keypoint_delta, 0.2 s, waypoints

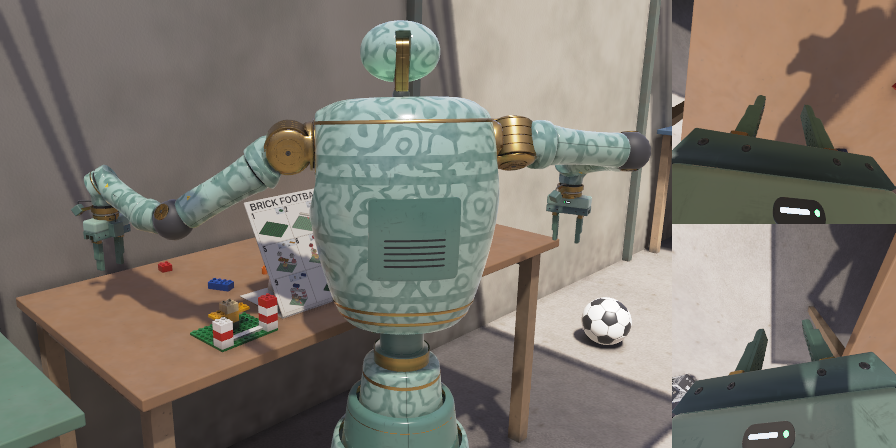R 640 584 1861, 0 100 -1, -85 0 52, 50. L -588 585 1688, -1 100 0, 53 1 85, 50. Base. Camera 692, 0 28 96, 100 1 0

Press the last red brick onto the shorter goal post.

R500500500 L500501500 B501501495
